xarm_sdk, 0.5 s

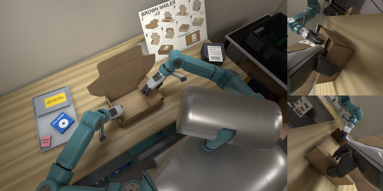R 498 -78 59, 14 9 -99, -1 100 9, 43, tips 15 16 124, 21 74 125, 4 74 125. L 500 142 31, 42 0 -91, 2 100 0, 3, tips 15 -38 124, 21 -56 124, 2 -56 124. Base. Camera 82 218 913, 42 -25 -87, -53 -85 -1
right.set_servo_cartesian([498.3, -77.5, 58.6, 175.1, 8.0, 179.8])
right.set_gripper_position(382)
right.move_thumb(14.7, 15.7, 124.4)
right.move_index(20.9, 73.6, 124.9)
right.move_middle(3.8, 74.2, 124.6)
left.set_servo_cartesian([499.9, 141.9, 30.7, 179.7, 24.7, 179.0])
left.set_gripper_position(26)
left.move_thumb(14.9, -38.2, 123.8)
left.move_index(21.4, -56.0, 124.5)
left.move_middle(2.5, -56.4, 123.5)
base.move(0.0, 0.0, 0.0)

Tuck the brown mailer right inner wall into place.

right.set_servo_cartesian([498.4, -76.0, 51.1, 180.2, 7.8, 179.8])
right.set_gripper_position(332)
right.move_thumb(14.7, 20.6, 124.0)
right.move_index(20.9, 73.8, 125.2)
right.move_middle(3.8, 73.8, 124.4)
left.set_servo_cartesian([500.1, 141.0, 30.5, 179.9, 24.7, 179.1])
left.set_gripper_position(0)
left.move_thumb(20.4, -72.7, 105.3)
left.move_index(19.4, -35.9, 114.4)
left.move_middle(4.6, -42.4, 115.5)
